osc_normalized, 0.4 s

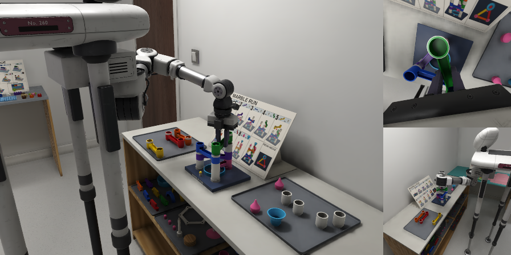R 614 -43 159, 3 2 -100, 41 -91 -1, 21. Base. Camera -147 -910 662, 54 76 -35, 81 -58 -2

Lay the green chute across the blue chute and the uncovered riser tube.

[0.010, 0.004, -0.025, -0.013, 0.017, 0.000, 0.72, 0.000, 0.000, 0.000]
